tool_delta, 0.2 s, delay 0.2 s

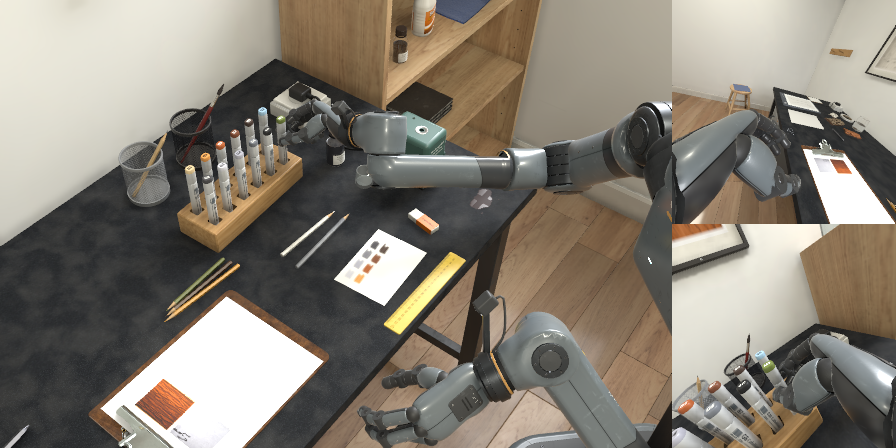R -95 960 1149, -86 51 -6, -7 0 100, 9, tips 16 34 123, 25 59 124, 6 59 125, -13 41 59. L 60 899 540, -72 57 40, 48 0 87, 40, tips 17 -18 123, 26 -75 124, 6 -75 124, -13 -40 66. Camera 1075, 0 72 69, 100 0 0

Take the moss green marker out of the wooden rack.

R536498477500500500491t506538480i499482492m500480489r500501499 L519501509491501505492t500498501i500502501m500501500r500500501
